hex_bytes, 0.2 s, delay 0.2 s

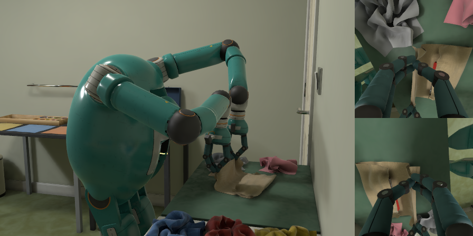R 130 405 1303, -5 100 2, -87 -6 50, 0, tips 0 -7 145, 12 2 146, -12 2 146. L 217 405 1455, -4 100 3, 86 5 -50, 0, tips 0 5 146, 12 -4 146, -12 -5 146. Base. Camera 1299, 0 17 98, 100 1 0

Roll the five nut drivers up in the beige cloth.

7FC78779279B7F87FFFF680080080080080080080080080080487E791866805800FFF800800800800800800800800800800800800
